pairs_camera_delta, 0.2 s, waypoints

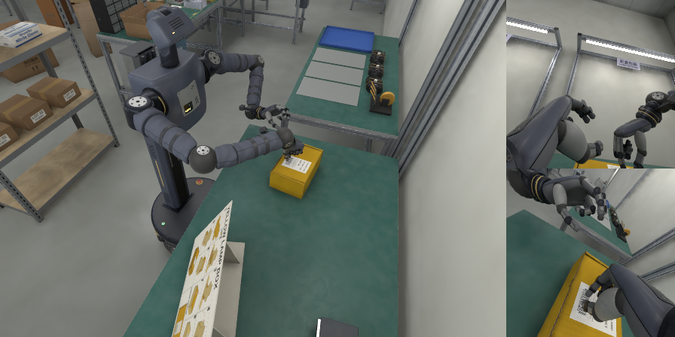R 157 -51 1264, -1 68 73, 56 -60 57, 0, tips 15 36 124, 16 57 126, 6 44 74, -10 40 66, -22 39 59. L 129 -209 1299, 43 75 -50, -60 65 46, 42, tips 15 -19 124, 23 -75 125, 7 -75 125, -10 -41 66, -21 -39 60. Base. Camera 1797, 2 -69 -72

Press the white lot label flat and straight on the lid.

R: position x=+0 y=+6 z=+7 grip=+1 thumb thumb_x=-1 thumb_y=+0 thumb_z=+0 index index_x=+0 index_y=-1 index_z=+0 middle middle_x=+0 middle_y=+0 middle_z=+0 ring ring_x=+1 ring_y=+0 ring_z=+0 little little_x=+0 little_y=+0 little_z=+0 | L: position x=+0 y=+0 z=+0 grip=+1 thumb thumb_x=+0 thumb_y=+0 thumb_z=+0 index index_x=+0 index_y=+0 index_z=+0 middle middle_x=+0 middle_y=+0 middle_z=+0 ring ring_x=+0 ring_y=+0 ring_z=+0 little little_x=+0 little_y=+0 little_z=+0 | base forward=+0 left=+0 turn_left=+0.0
